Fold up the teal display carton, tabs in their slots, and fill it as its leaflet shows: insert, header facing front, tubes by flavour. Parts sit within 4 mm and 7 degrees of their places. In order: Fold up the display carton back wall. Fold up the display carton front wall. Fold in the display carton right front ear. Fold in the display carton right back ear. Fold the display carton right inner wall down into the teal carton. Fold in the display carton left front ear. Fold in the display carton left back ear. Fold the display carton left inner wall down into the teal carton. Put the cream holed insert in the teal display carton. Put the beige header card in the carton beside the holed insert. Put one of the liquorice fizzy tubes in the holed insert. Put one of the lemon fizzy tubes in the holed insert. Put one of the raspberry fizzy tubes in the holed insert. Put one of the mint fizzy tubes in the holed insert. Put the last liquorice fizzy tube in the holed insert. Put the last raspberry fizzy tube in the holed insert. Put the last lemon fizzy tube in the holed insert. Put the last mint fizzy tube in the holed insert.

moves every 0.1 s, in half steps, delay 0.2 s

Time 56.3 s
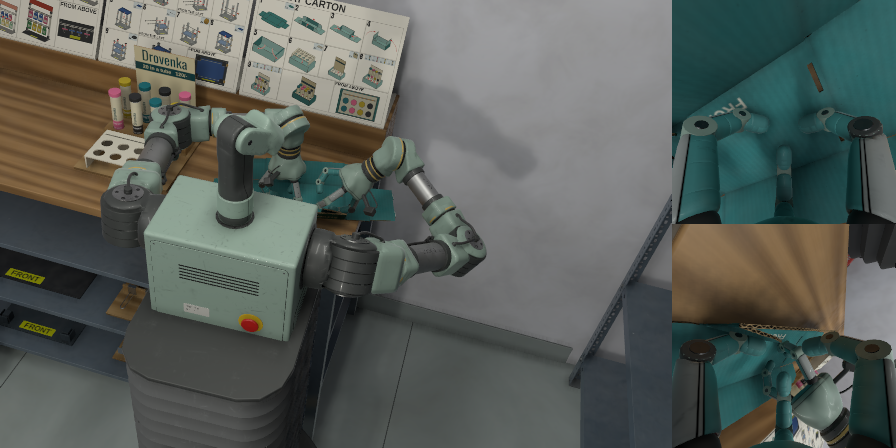C542 R522789591430571498429430498044t500470632i526515632m474515632e600769535 L500804608501600500400501497036t500526633i523487633m477487633e430747595

R510422522
R519446540500506500500
R527474567500514500500t500499500 Lt500502502
R534496594500520500500
R536502609500524500500
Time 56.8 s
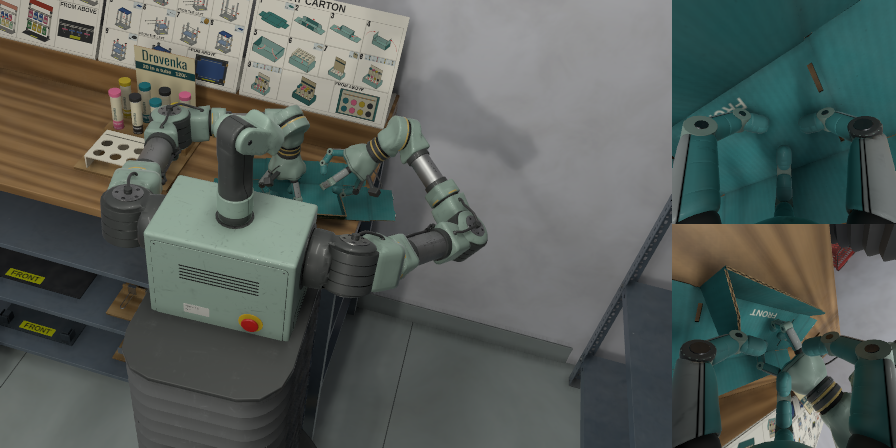C542 R526778601429571501429429502044t500470632i526515632m474515632e599761541 L500804608501600500400501497036t500526633i523487633m477487632e430747595

R539502614500524500500 Lm497497503
R539502616502526499500
R539502616502526499500 Li501498502
R540500613502526499500
R536502602502524499500
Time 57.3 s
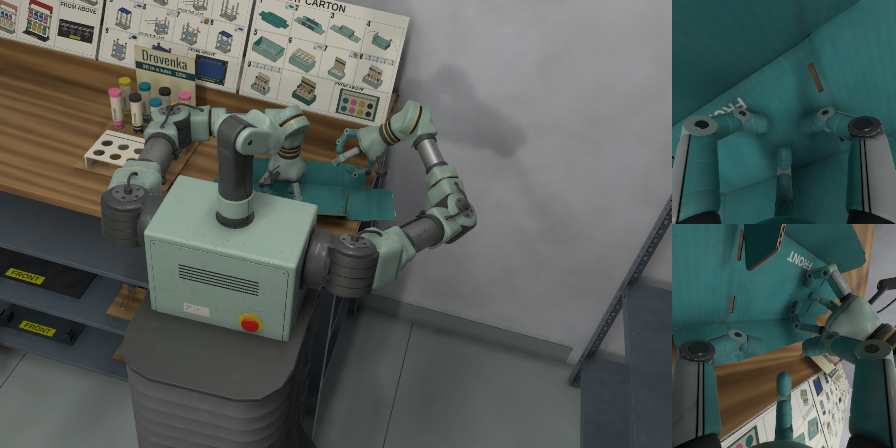C542 R534779624430571513431429513045t500470632i526515632m474515632e591756551 L500804608501600500400501497036t500526633i523487633m477487633e430747595

R529502588501520497500 Lt500502502
R518500556501514497500
Lm496496503
R502498504
Lt500503502
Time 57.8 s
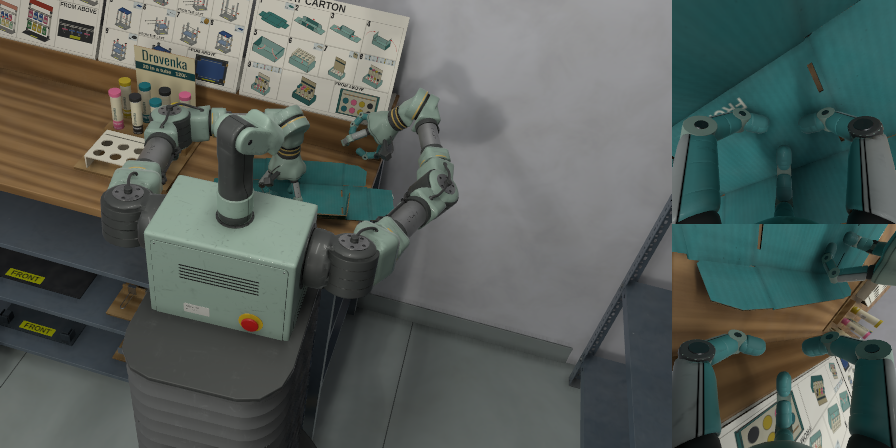C542 R540779642433571522433430522045t500470632i526515632m474515632e582749559 L500804608501600500400501497036t500526633i523487633m477487633e430747595

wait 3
R497498499
R496498500
Li502498502
hold
hold
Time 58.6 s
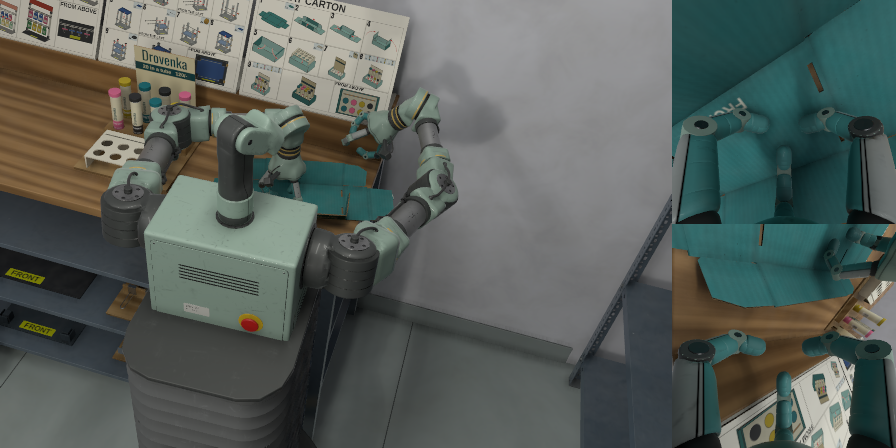C542 R540779642433571522433430522045t500470632i526515632m474515632e582750559 L500804608501600500400501497036t500526632i523487632m477487632e430747595

R497524499
R497548497
R496566486
R497558468 Lm495496503
R504532433500492500500e541552454
R507506401500484500500 Lt500504502
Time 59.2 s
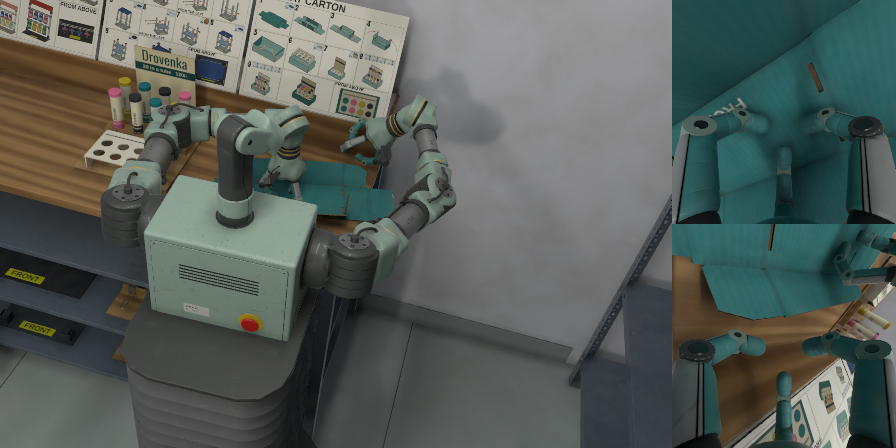C542 R540787641433571522433430522045t500470632i526515632m474515632e583756557 L500804608501600500400501497036t500526632i523487632m477487632e430747595

R498492394501472502500
R480492408500466500500 Lm495495503
R458488444498462501500
R444482476498462501500t500501500 Lt500503503
R435482506498470501500 Li502497503
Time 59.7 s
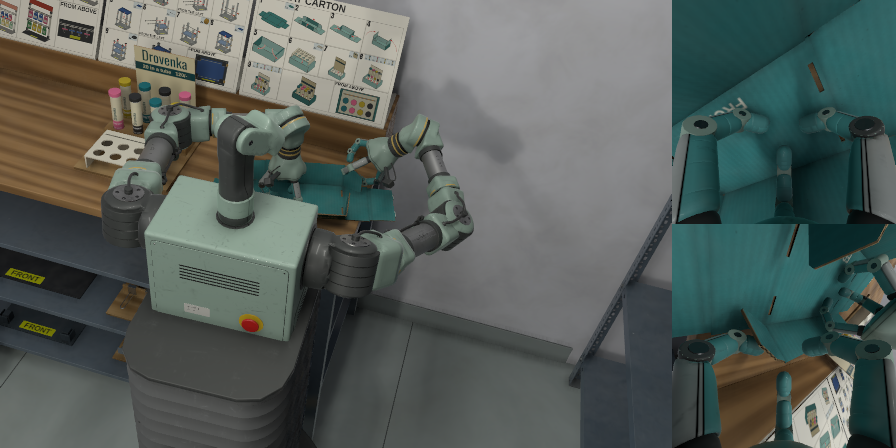C542 R539790621430571512430430510045t500469632i526515632m474515632e593761547 L500804608501600500400501497037t500527632i523487632m477487632e430747595

R434488520500480500500
R438502527500490500500 Lm496496504
R446512530
R457522532
R468520527
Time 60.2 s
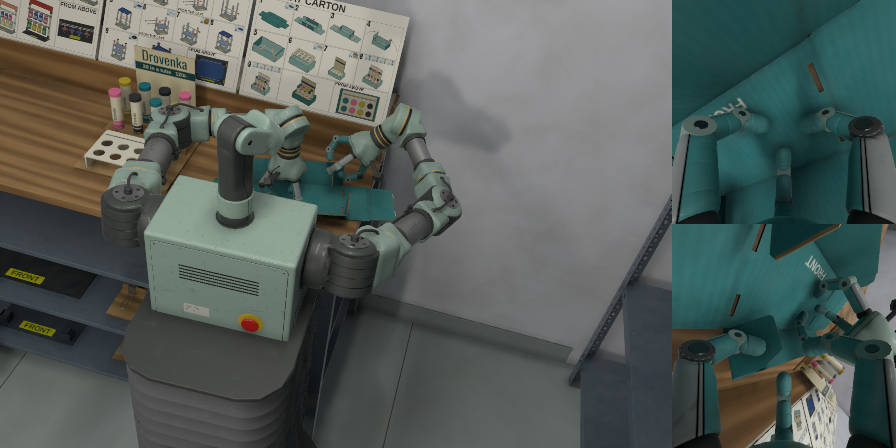C542 R525788623429571498429429498044t500470632i526515632m474515632e582758557 L500804608501600500400501497037t500526632i523487632m477486632e430747595

R483492507 Lm496497504
R496456486
R508428477 Li502497503
R512422482499500498500t500497501i504502502m497502502
R508444494502494490500t500494504i506503505m495503505
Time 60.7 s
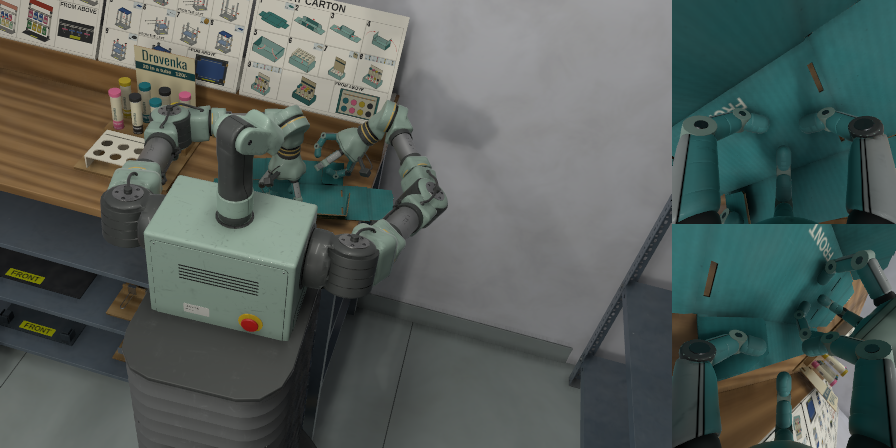C542 R521786626429571498429429498044t500470632i526515632m474515632e580756559 L500804608501600500400501497037t500526633i523487633m477486633e430747595

R505474507505488482500t500495504
R499498513510482474500 Li503496503
R501504517512480468500
R502502519513480466500
R502502519513480464500
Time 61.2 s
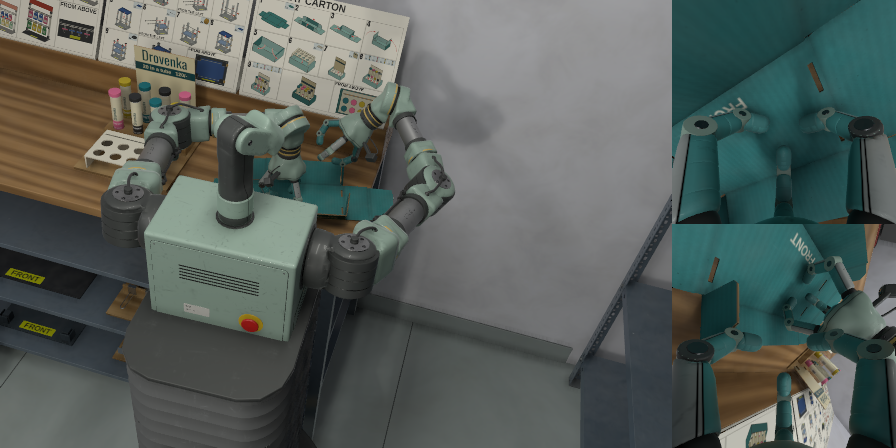C542 R523778626438578497422438490056t500465637i531518637m469518637e578746562 L500804608501600500400501497037t500526633i523487633m477486633e430747595

R502502519513480464500
R502504519515478463500t500499501 Lm496498504
R502504519515478463500
R504504518513478464500
R502502519513480464500 Lm496498503
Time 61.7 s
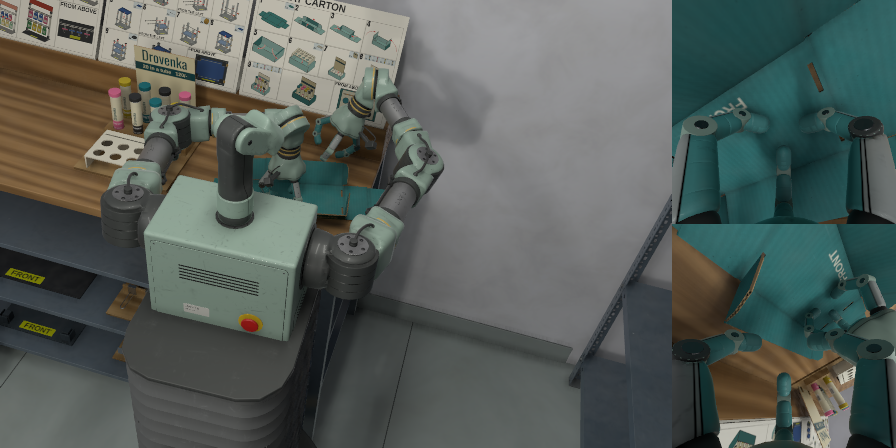C542 R524780631465594498411466469056t500464637i531518637m469518637e570736567 L500804608501600500400501497037t500526633i523487633m477486633e430747595

R502504519513480464500
R501504517513480466500
R500504515512480468500
R501504513510484474500 Li503496502
R501502508508488479500
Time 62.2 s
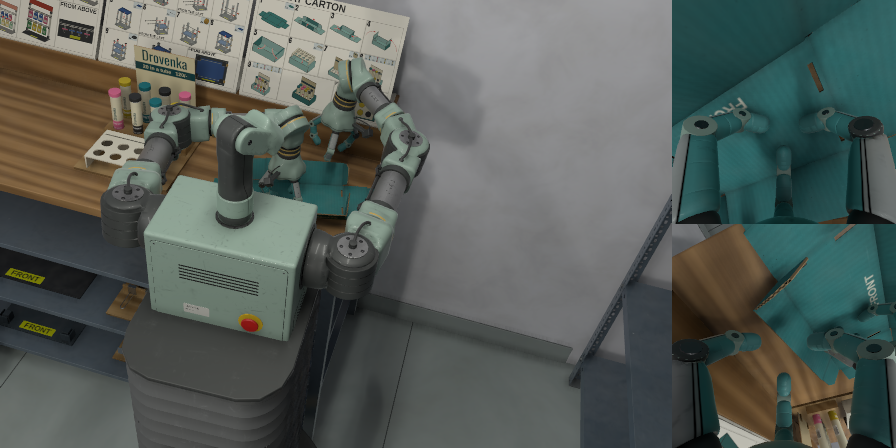C542 R526781635489599503412491454057t500464638i531518637m469518637e562729570 L500804608501600500400501497037t500526633i523487633m477486633e430747595

R502500504
hold
hold
Lm496499503
hold
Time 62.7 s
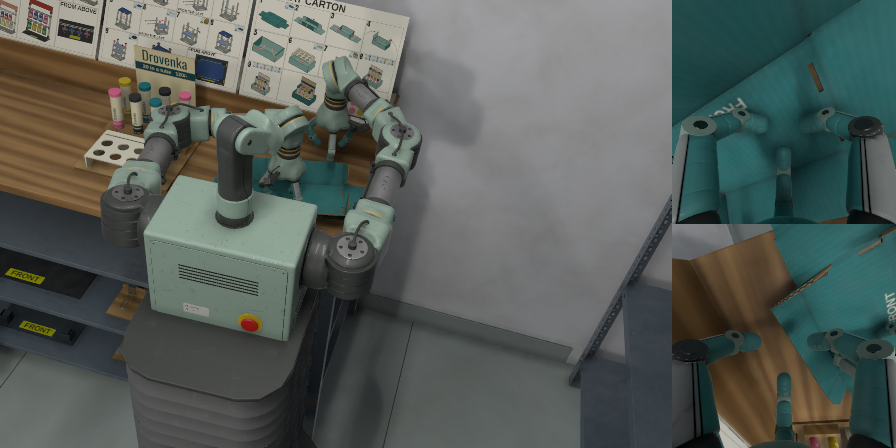C542 R526782637500600507415503448057t500464638i531518637m469518637e560728571 L500804608501600500400501497037t500526633i523486633m477486633e430747595

R499500498
hold
R501500497 Lt500504502
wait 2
Li503497503
hold
R500516500
R502546504499498498500
R502574504
R501582497497498499500
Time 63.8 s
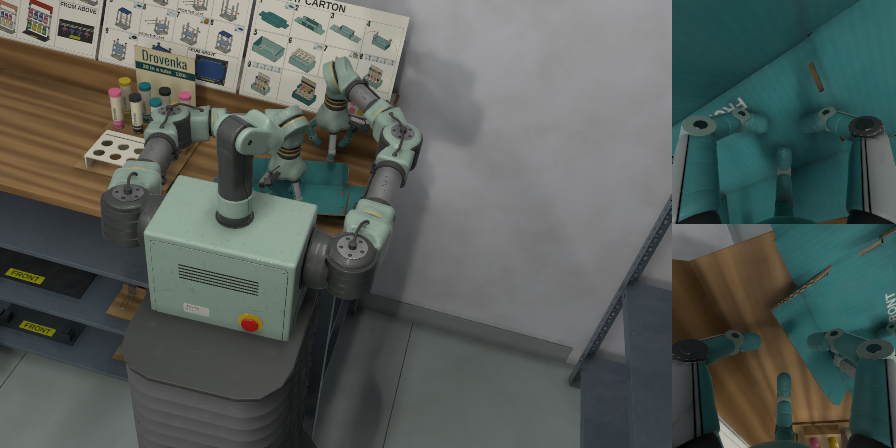C542 R526785637500600507415503448057t500464638i531518637m469518637e560730571 L500804608501600500400501497038t500527632i523486632m477487633e430747595

R501572482496500500500
R501554462496500500500
R500538445
R501528436500500500500e555534476 Lt500503502
R500522445507500501500 Lm497499503
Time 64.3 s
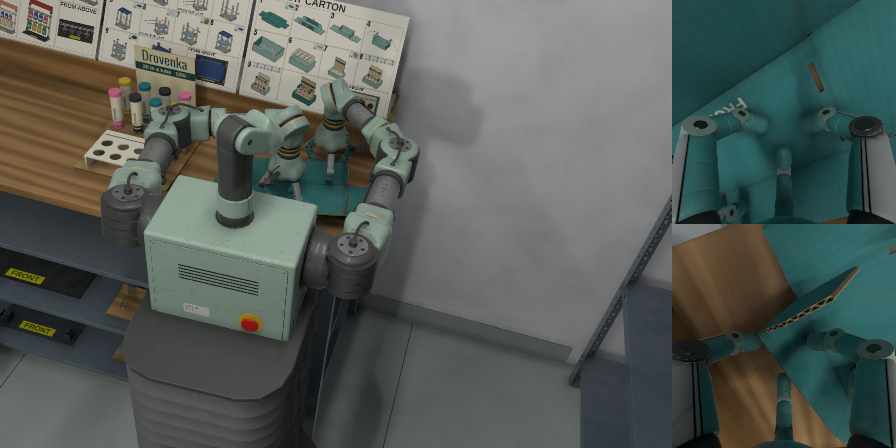C542 R527800633500600504415503447057t500464638i531518637m469518637e564739569 L500804608501600500400501497038t500527632i523486632m477487633e430747595

R501518462516500502500
R499510478524500500500 L497504497
R500506485532500499500 L497486497t500502502
R500504489529500501500i505503503 L494456496502500499500t500502502
R499504494520500500500i506504504m502501500 L489418496505500496500t500499500i502499502
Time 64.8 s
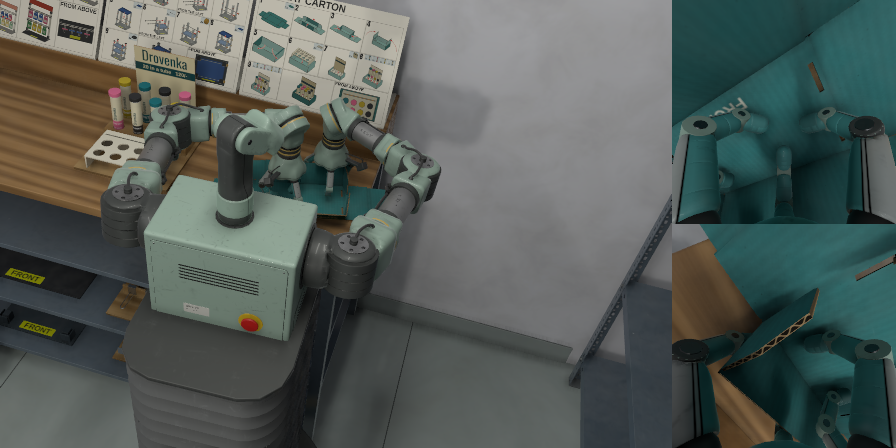C542 R527802625500598518415509448054t500464638i527515634m468518637e576745564 L499804608501600500400501497040t500529634i524485634m476486634e430746595

Ri508505505 L478402490511498491500t500498498i498502498m502501498
Ri509505506 L463414481516498482500
Ri510506506 L456438478519498479500i498502498
Ri511506507 L458456479517500479500
Ri512507507 L472472486512500488500i499501499m501500499
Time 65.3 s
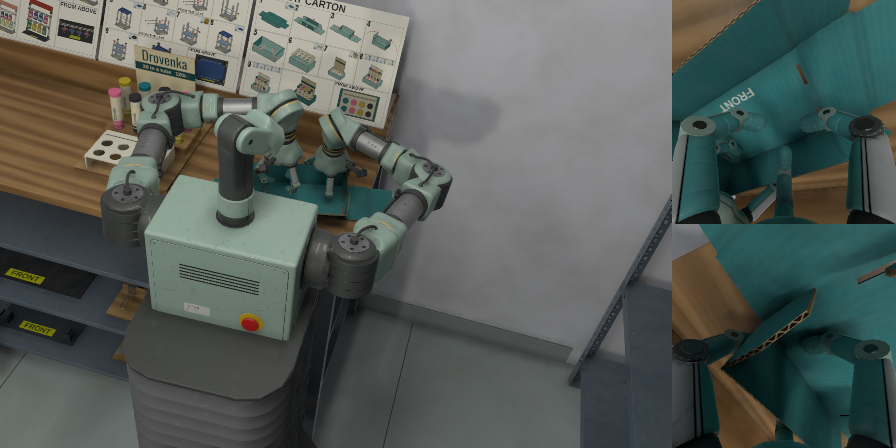C542 R527802625499597526415513449053t500464638i527515635m469518637e579746562 L494787606510599509401510496039t500527632i524486633m476487633e419739596

Ri513508507 L486486493
Ri513509506
Ri514509506 L501498497500500500500
Ri515510506
Ri516510506m500500501
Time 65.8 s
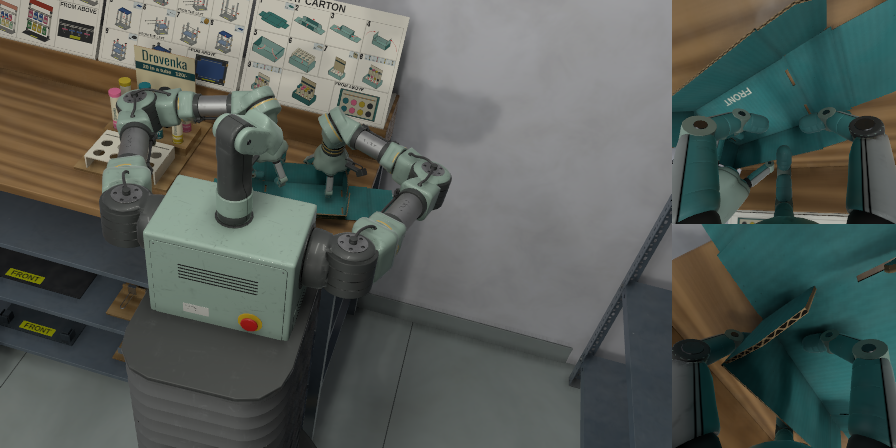C542 R527801625499597526415513449053t500464638i527515636m469518637e579746562 L491783604515598515401516497037t500527632i523486632m477487632e413738595

Ri517511506
Ri517511505 L500498500t500503503i503498503m497498503
Ri518512505 Lt500522510i520489511m480489511
Ri518512505 Lt500553508i547473510m453473510
Ri519513505 Lt500567496i562464496m438464496
Ri519513505m501499499 Lt500557485i552470484m448470484
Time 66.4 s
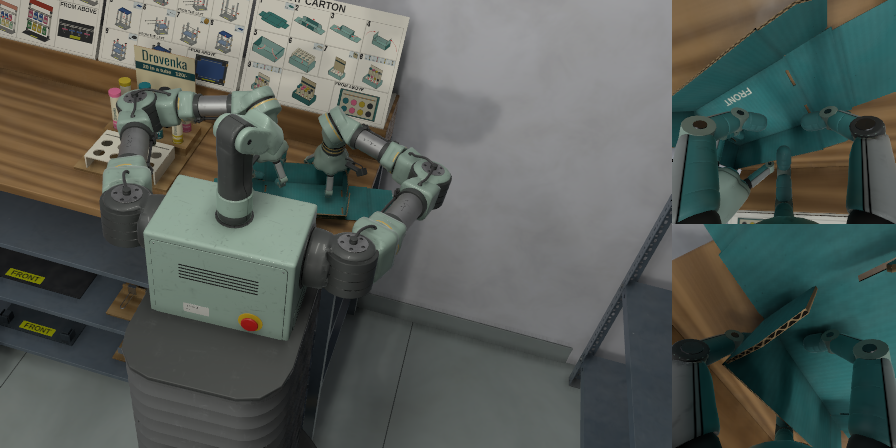C542 R527801625500597526415513449055t500464638i528516637m469518638e579745562 L491784604515598515401516497085t500551643i543475644m457475644e413739595

Ri520513505
Lt500513492m488493491
Ri521514505 Lt500504497
hold
Ri522514505 L500504491
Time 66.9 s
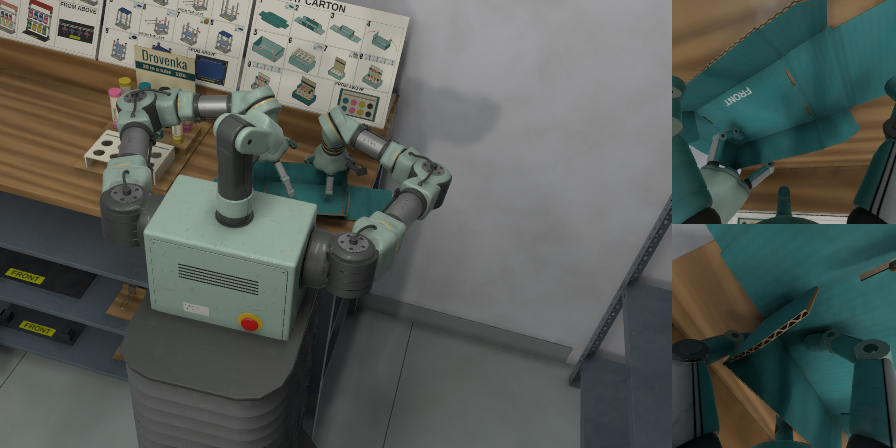C542 R527801625500597526415513449054t500464638i529516637m469517637e579745562 L491783604515598515401516497142t500608628i592447631m405445629e413738595

Rm500501500 L503516477
Ri522515505 L503530472
Ri523515505 L504538479
L502540490
Rm499501500 L501540497
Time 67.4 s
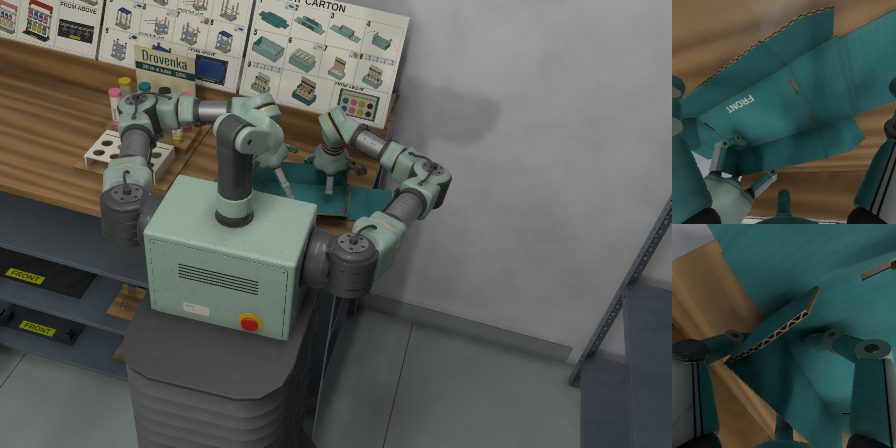C542 R527801625500597526415513449055t500464638i530517637m469518637e579745562 L491789601515598515401516497142t500609627i592447631m404445629e413742595

Ri523515505 L499532507
L498518525
Ri524515505 L499508538496500500500
L498506540491500500500i503498498
Ri524515504 L498512531484502498500i503498498
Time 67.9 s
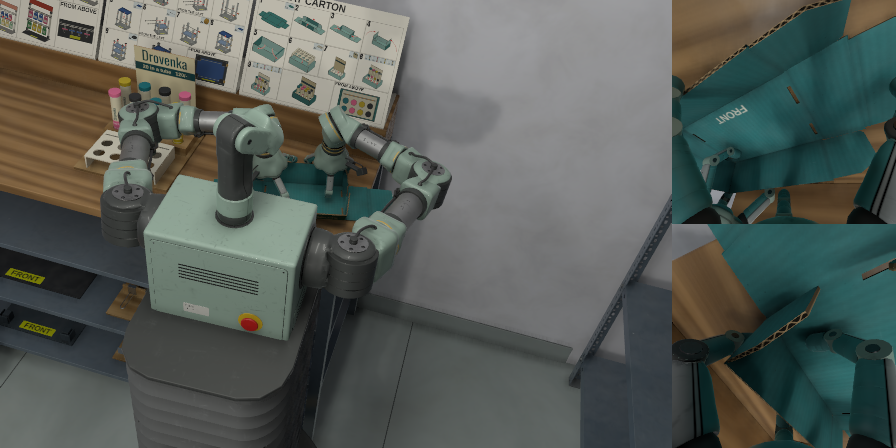C542 R527801625500597526415513449056t500464638i530518637m468518637e579745562 L491794604515598514401516497142t500609627i593446630m404445629e413746594

Rm501500500 L499520513480502500500i502499498
Ri524515504 L501528502482502499500
Ri524515504 L500536496488502498500i497501502
R501516493496498500500 L501534497496500495500i498501502
R500514496489498500500 L499532498501500497500
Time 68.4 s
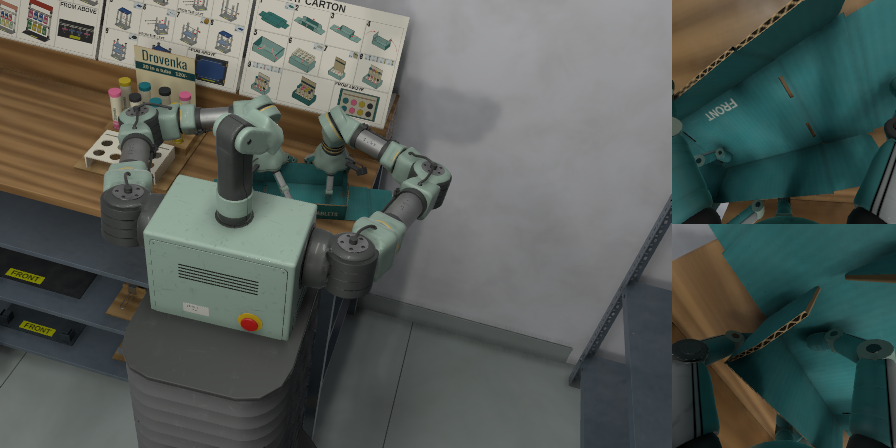C542 R527801625500596526415513449057t500464638i531518637m469518637e579745562 L491798607517598500402517497142t500609627i597444627m403444627e413750594

R499508503482500499500 L500528500504498494500i497502503m503502503
R499500507480500498500i522513504 L501524502504498489500m504502504
R501478513478500499500i519511504 L498522501503498488500i494503506m504502504
R500446515476500500500i513508503 L498524501i494503505m504502503
R504418518478498499500t500504495i488493497m504497495
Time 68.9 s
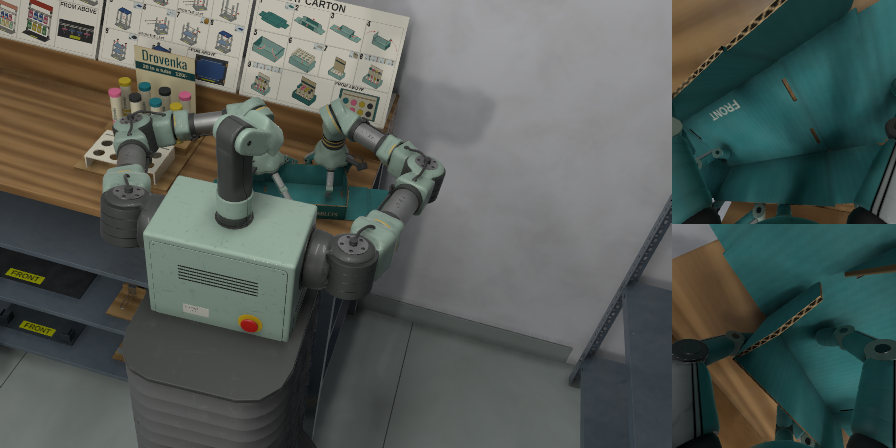C542 R527800625500599513415507447069t500464638i547528641m469519637e573742565 L492799607525597499403525496142t500610626i598443626m404444628e410754593

R508404509482496499500i481488496 L498524501505500491500t500498501i495503505
R524422496487490501500t500502497i483490497 Li495503504
R544448481494482502500i489493494 Lm499500500
R564474468497470503500t500499501i492495494 Lt500498501m499500499
R579488457500462504500 Lm499500499
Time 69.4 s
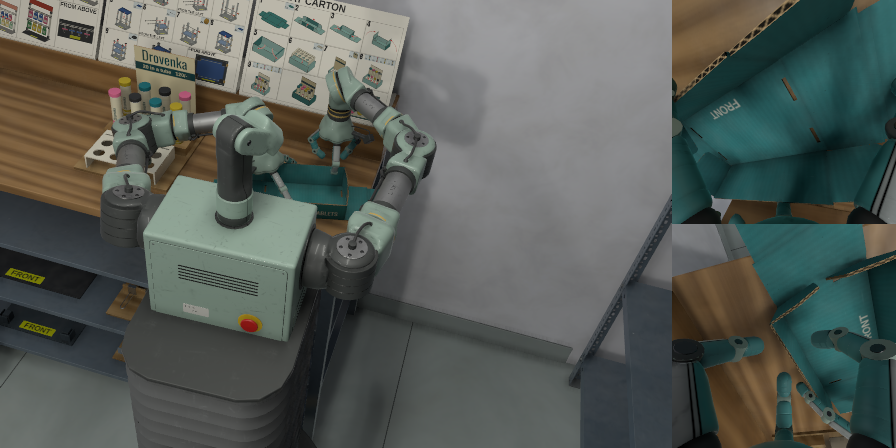C542 R532783625499600501420500441051t500467633i531518636m473516632e570728567 L492799607524597500403524496142t500610627i593446631m406445629e410753593

R588492451500458504500t500501499 Lt500498501i500501500m500501500
R591494449502456504500t500502500i498499499m501499499 L499522498i501500500m498500499
R591500448502454504500t500503502i494497498m505497498 Li502499499
R591514449500454504500t500501499i501500500m499500500 Li502499499m498500499
R592534447500456504500i502501500m498501501 Lt500498501i501500500
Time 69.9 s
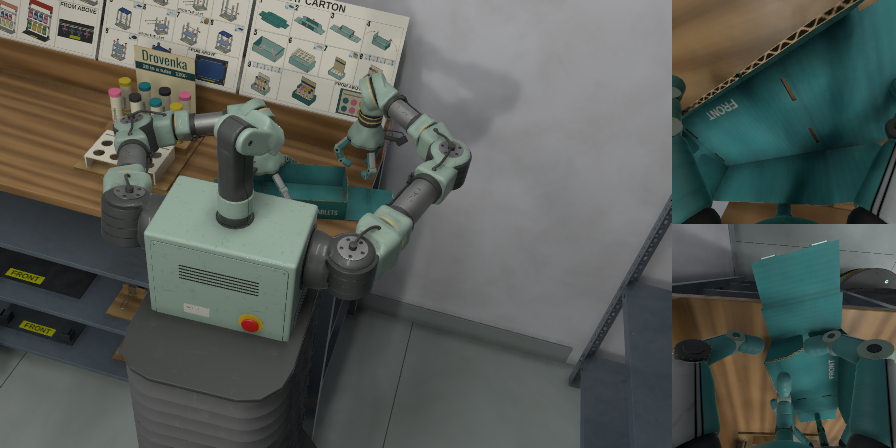C542 R552782614496600501444498417043t500469635i525515632m475514631e589727555 L492800607523597501403523496142t500609627i595446629m404445628e410753593

R593552449500456504500t500499498
R586564452500458504500 Li499500501
R570568461500464504500 Lm502501501
R549566472501476502500 Lm502501502
R524560485501488502500 Lm502500501
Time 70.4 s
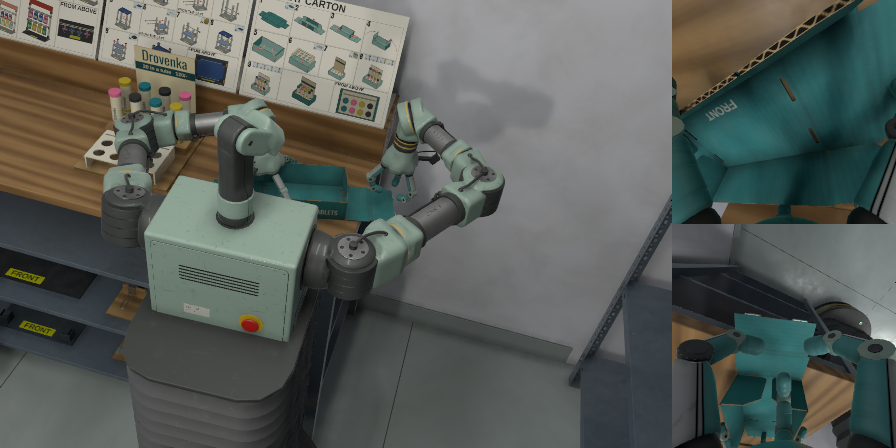C542 R570793605492600499471497404048t500468632i528516632m473515632e604732541 L492800607522597501403523496142t500609627i597445628m403445628e410753593

R508544494 Li497501502
R500524500
hold
hold
hold
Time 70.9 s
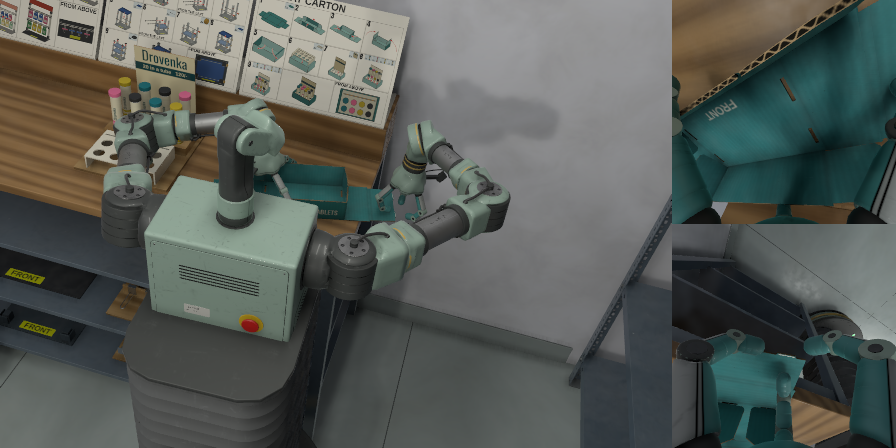C542 R574802603491600499476497403048t500468633i528516632m473515632e606737539 L492800607523597501403523496142t500609627i594446630m406445629e410753593

Li500499500m499499499
Lt500498502m498499499
Li500499500
R496496502
Lt500497502m502501502
Li499500501m503502503
Lm504502503
hold
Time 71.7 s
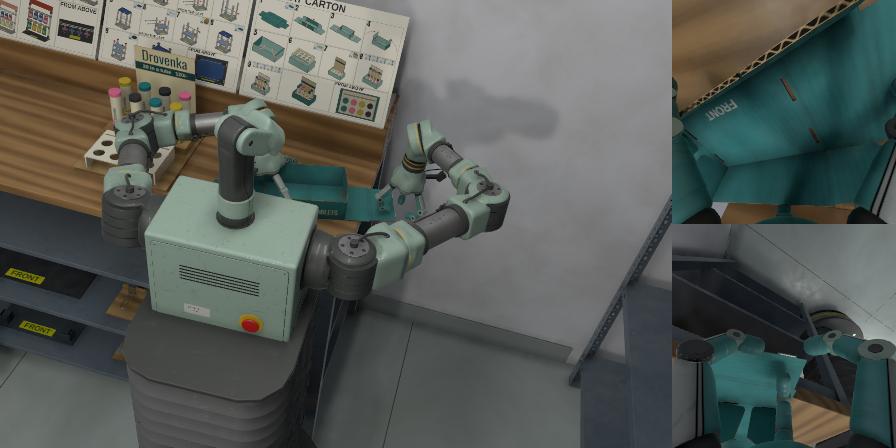C542 R574802603491600499476497403048t500468633i528516632m473515632e606737539 L492800607522597501403522496142t500609627i596444628m403445627e410753593

Li498501501m503501502
R497500499 L499522498500504489500
R497504499 L501526497499504492500
R497510497499498503500 L501526497499504494500t500497502
R495514498499498507500 L501526497i502499499m499499499
R491514500500500511500 L500522496500504489500t500496502i502499498
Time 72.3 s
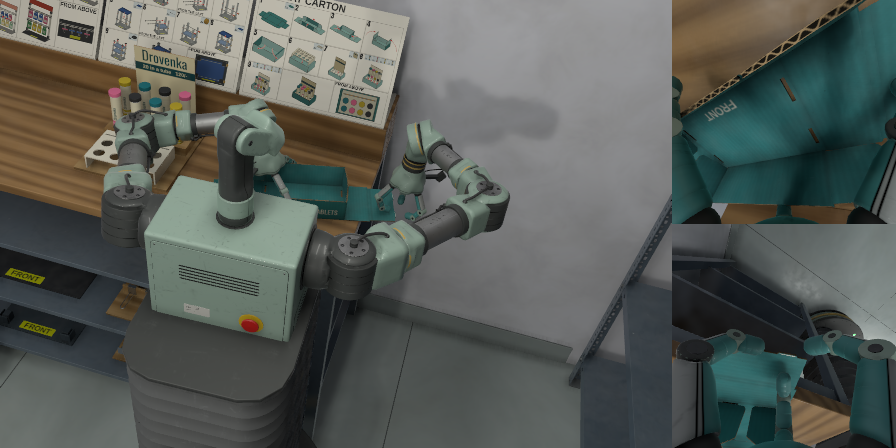C542 R574802603491600499476497403048t500468633i528516632m473515632e606738539 L492800607521598501402521496142t500609627i593446630m406446630e411753593

R487512501500500511500 L498518496499504483500i502499498
R484508498500500509500 L498514496m499499499
R480502498500500504500
R478498499 L499516498499504483500m499499499
R483496501
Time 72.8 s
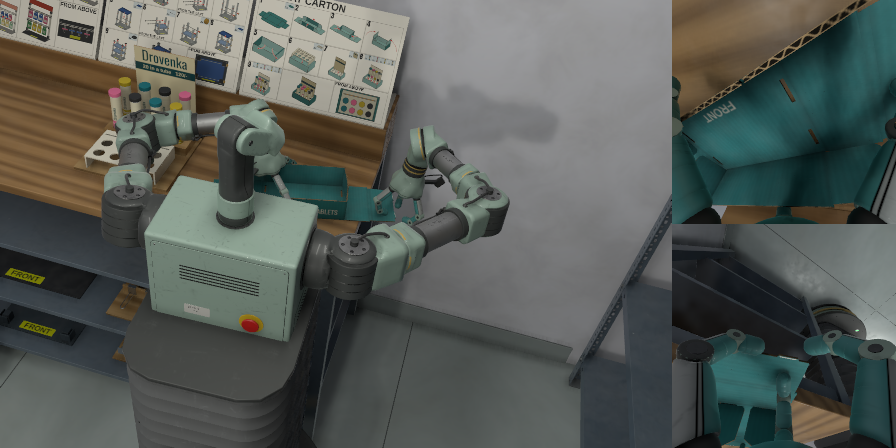C542 R571805602484599498477495403048t500468633i528516632m473515632e606740538 L492800607521598501402521496142t500609627i595445629m404445628e411753593

R485494500 Li502499498
R487490499499498503500
R487486499503498503500 Lm501500500
R487482499509498505500 Li502499498
R487484499520500506500t500502499
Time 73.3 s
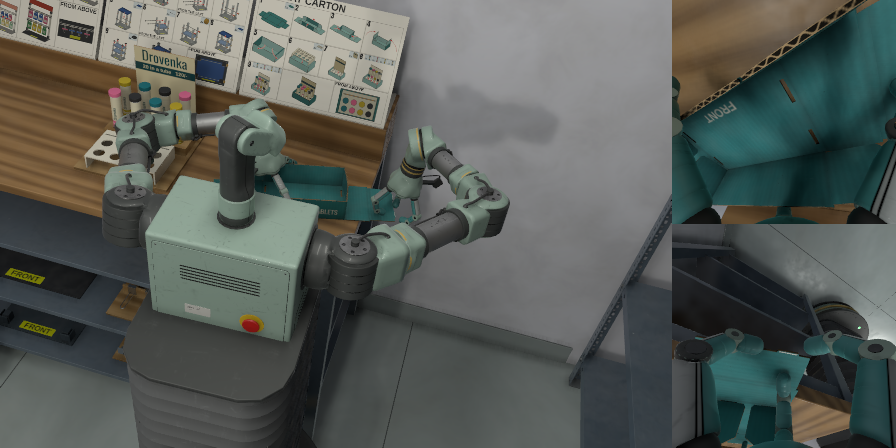C542 R570804602483599499475495403049t500467633i528516632m473515632e606740538 L491800607521598501402521496142t500609627i595445629m404445628e410753593

R484486498528502510500t500503499
R484488498534504509500t500503500 Lm498499498
R482490499539506509500 Lm497499497
R480492500537510510500 Lm497498497
R480496500529516511500 Lt500497503m497498497
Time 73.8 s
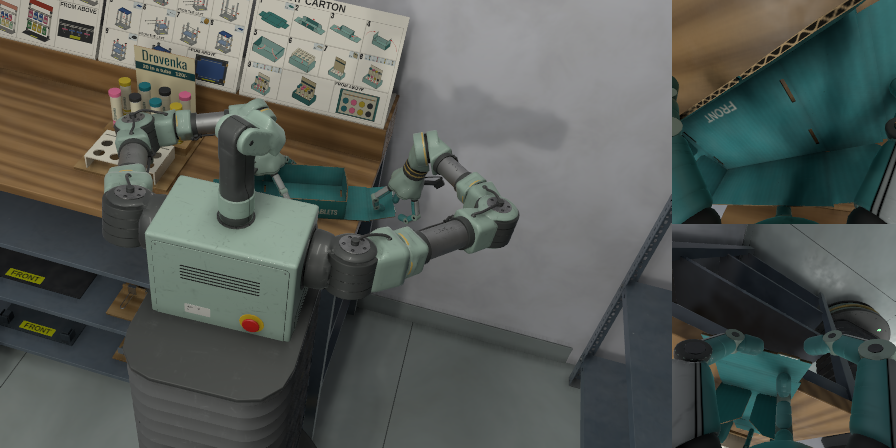C542 R569802603479596518472511405048t500468632i528516632m473515632e612743528 L491800607521598501402521496142t500609627i596445629m406446630e410753593

R483498501517516510500 Li502498498m497498497
Lm497498497
hold
Li499500501
hold
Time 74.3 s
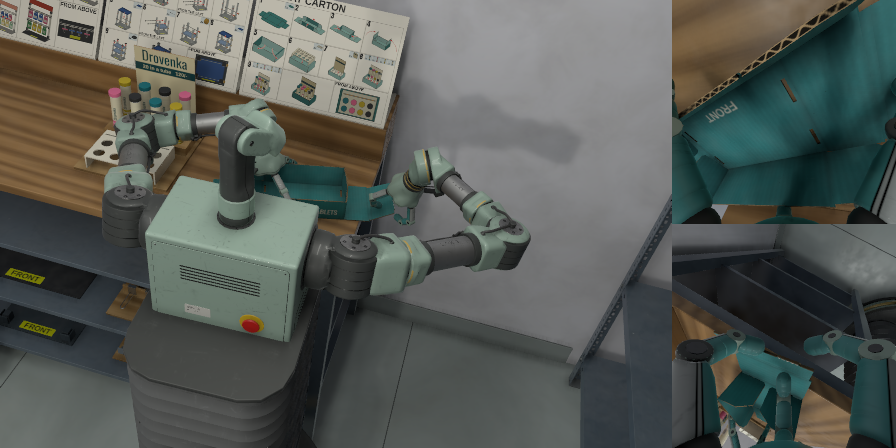C542 R568801604476590536461525411048t500469632i528516632m473515632e615747521 L492800607522598501402522496142t500610626i598443626m403444628e410753593

Lt500495503i498501502
R489500500497504503500 Li497501502m500500499
R486498502495518509500
R484496503489528514500t500501501 Li497501502m500499499
R483494505483534516500 Lm498498498
R485494506481530517500 Lm497498497
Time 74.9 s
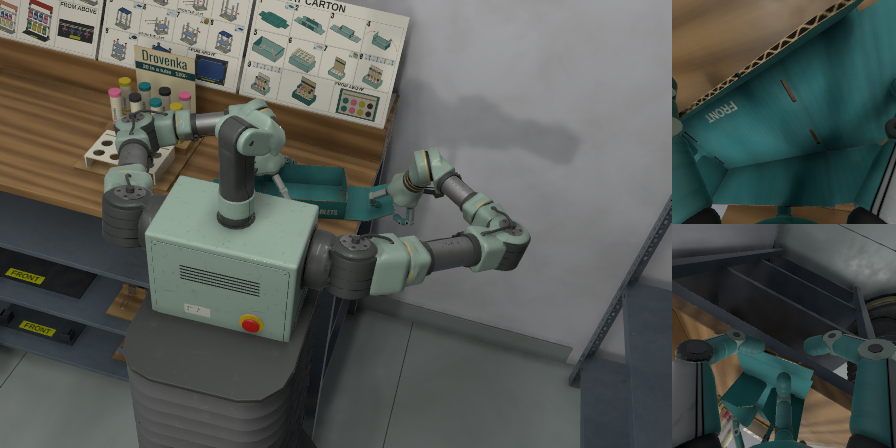C542 R567801604475590536451521415048t500469632i528516632m473515632e615748521 L492800607522598501402522496142t500610627i594445629m406446630e410753593

R490496507480522515500t500501501 Li501500499
R496500506481516512500 L501518497t500495503i502500498m498499498
R501500506481514511500
R500496509481510511500t500501501i499500500 Lt500495504i503499498
R495486513479504511500 Li504499497
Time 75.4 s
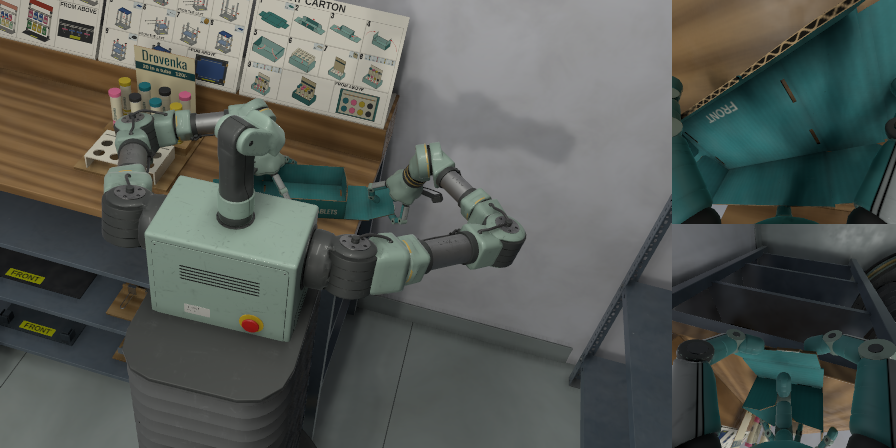C542 R566801605471591529436504423048t500468633i529516632m473515632e613748525 L491800607522598501402522496142t500610627i593446630m404444628e410753593

R487468516481500512500 Lt500494504i504499497
R481448517487502515500i498499500 Lm500500499
R472428516494504516500t500500499 Li501499499m500499500
R459414516498502516500t500499498 Lm500499500
R440412513500500515500 Lm499499499
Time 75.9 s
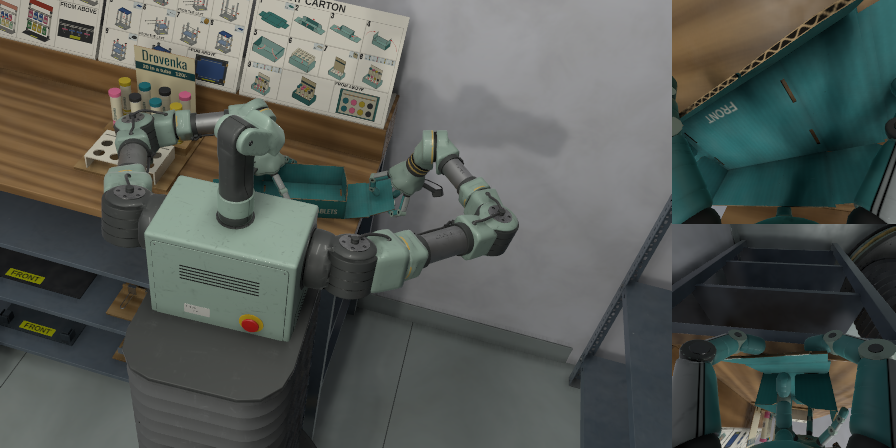C542 R564795608463591518434487426048t500469634i528516633m473515632e610745532 L491800607522598501402522496142t500609627i597445627m405445629e410753593

R423420509499500513500 Li499500500m502501501
R412436503498500510500i497500499 Li498500501m502501502
R404452500 Lm502500501
R403470498
R403488498
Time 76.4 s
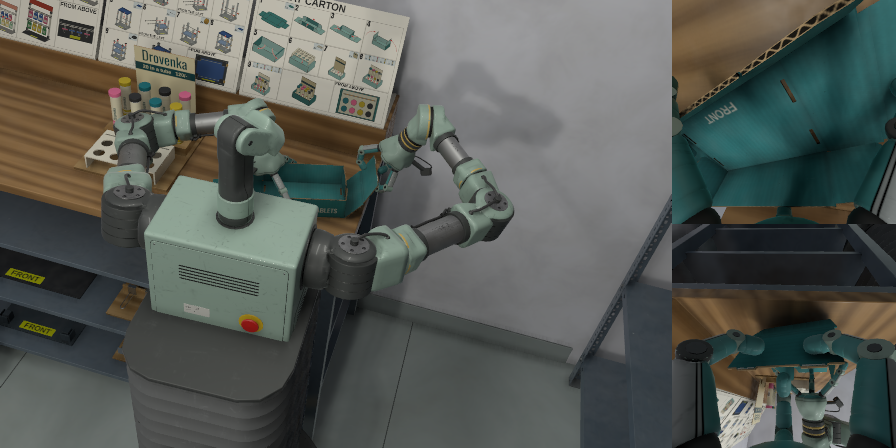C542 R547777610454587517435480427047t500468632i527515633m473515632e606740539 L491800607522598501403522496142t500609627i595446629m404445628e410753593

R433492501496506502500t500498503i501503503m498502503 Li501498499
R482486504489516505500i502503504
R540476507479526507500t500496505i505505507m496503505
R579470507474532509500i505505506 Lt500494504m498499498
R592476506474530509500t500497504i507505508m496502506 Li499501501
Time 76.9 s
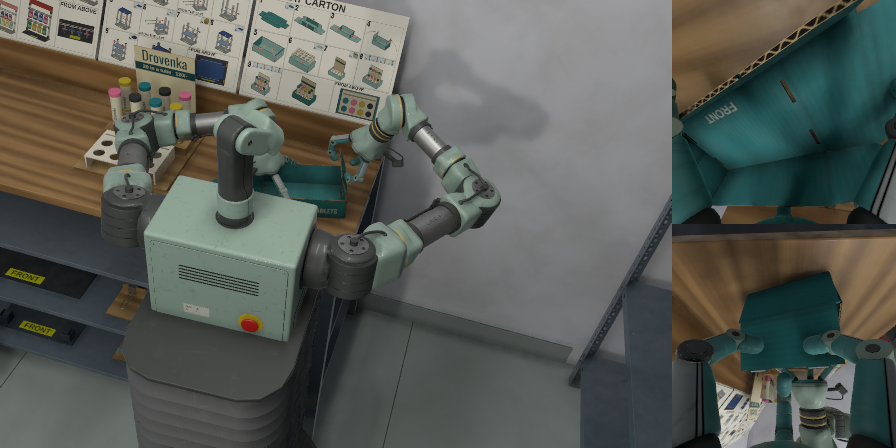C542 R536774610454587516431476431052t500466635i529517635m471517635e602739543 L491800607522598501402522496142t500609627i597443627m406445629e411753593

R580486504475524509500t500496504i505504506 Li498501501
R563498503479518507500t500497503 Li498502501
R554504503480516504500i501501501 Lm498500498
R560512502479520502500t500497503i501500501m497501503 Li501500499
R575524502475524502500t500497503i500499500 Lt500493504
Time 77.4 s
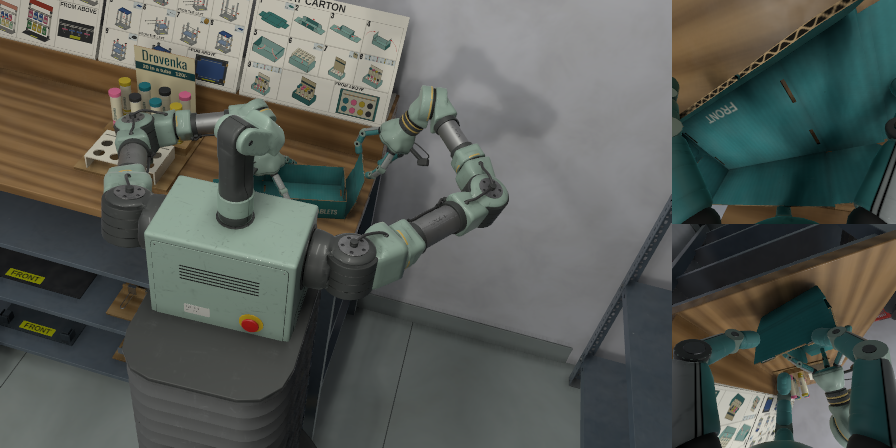C542 R555771611450586508421459454066t500461642i537523645m466520642e604735541 L491800607521598501402521496142t500609627i592446631m405445629e411753593

R581542502470530502500t500495504i502500502m496502504 Li504498497m497499498
R574554500470532500500 Lm497499497
R551564497469532498500i501500501 Lt500493505i503499498m497499498
R528568494473532499500 Li501500499
R499566494478526499500
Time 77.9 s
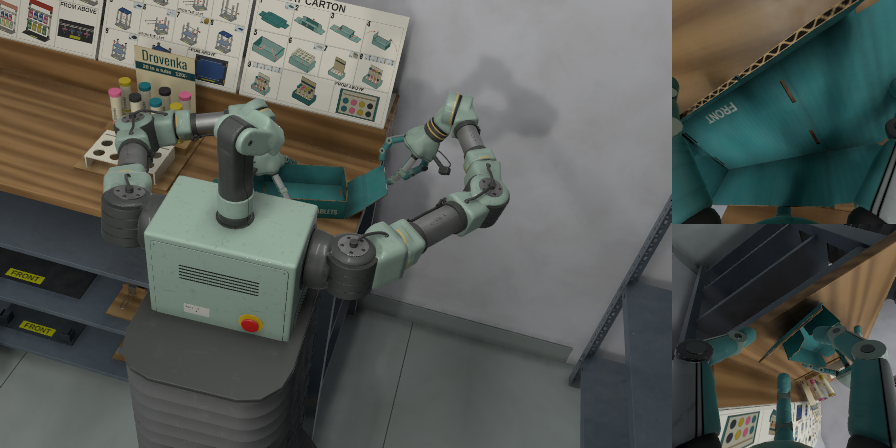C542 R571780611450586501415451482075t500455646i539523647m461522646e604737541 L491800607521598501402521496142t500609627i597444627m403445627e411753593

R476558495 Lm502501502
R466540497 Lm503501503
R473520499 Lm504501503
Li500500499m504501503
Lm504501503
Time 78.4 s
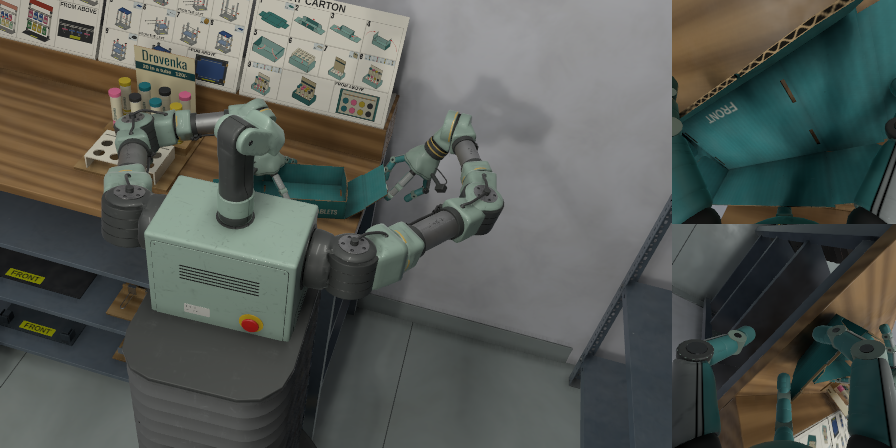C542 R569792610450587498413450497074t500455646i539523647m461522646e603743541 L491800607521598501402521496142t500609627i596445628m401444626e410753593

Li501499499m503501502
Li503498497
Li503498497
hold
R489494500 Lm499499499
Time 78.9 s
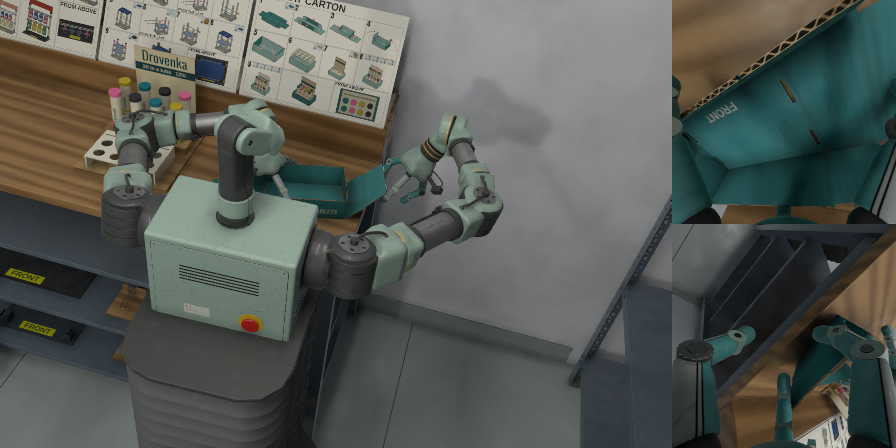C542 R568792610450587498413450497074t500455646i539522646m461522646e603743541 L491800607522598501402522496142t500609627i595445629m407446630e410753593

R469482505 Li502498498
R448468505 Lm498499498
R434456505
R428454501
R427460497
R424470496 Lt500492505i499501501m498499498
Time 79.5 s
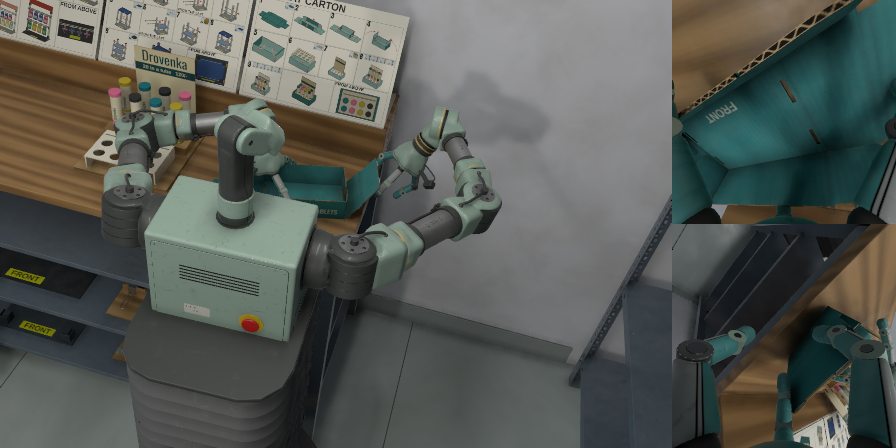C542 R558786611450587498413450496074t500455646i539522646m461522646e602741543 L491800607521598501402521496142t500609627i598443626m406445629e410753593

R422478497 Li498501501
R424488496 Li498501502
R429498496 Lm498499498
R433508496500500500500i500501500m500501500
R437518497501500497500i500503500
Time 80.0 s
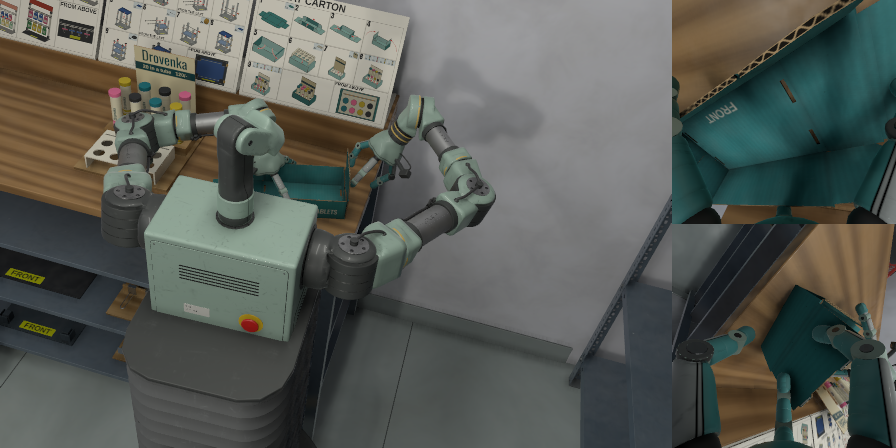C542 R542782610450587498413450496073t500455646i539520646m461520646e598741547 L491800607522598501402522496142t500609627i596445628m405445629e410753593

R445528498500500489500i500504501m500503501 Lm498499498
R455534498500500476500m499503501 Li498500501
R470534500502500464500 Li498501501
R480530500502500460500i500499500
R491528500500500461500t500503500i498498500m502498500 Lt500492506
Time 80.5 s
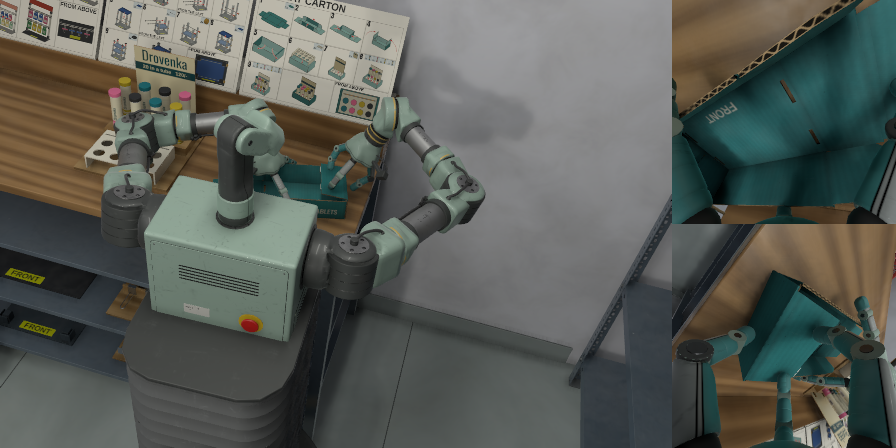C542 R532787609458591498409458496075t500455646i539524647m461523647e593742552 L491800607521598501402521496142t500609627i595445629m404445628e411753593

R498528501500500465500t500508499i492494498m508494498
R502530499502500469500t500515497i482489495m518488495 Li503499498m499499499
R502532499501500473500t500524492i470482489m530481488 Li503498497
R502532499501500478500t500530487i464478481m536478480 Li503498497
R497532499500500480500t500525489i475484486m526484485 Li502499498m501500500
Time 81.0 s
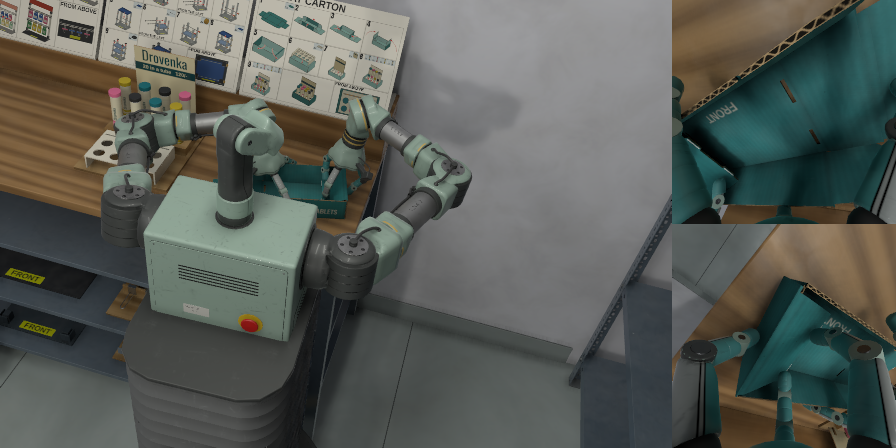C542 R531794610484599500401484496052t500464645i528517644m472517644e586738557 L491800607522598501402522496142t500609627i595445629m403444627e411753593

R490532498500498485500t500522487i485490477m516490477
R490536498498498486500t500521481i494494483m506494484 Lm501500501
R493538499498498490500t500519483i497496489m503496489 L501518497500502485500i502499498m499499499
R495534498t500511490i504500497m496500498
R497530497t500502497i513505505m487505506
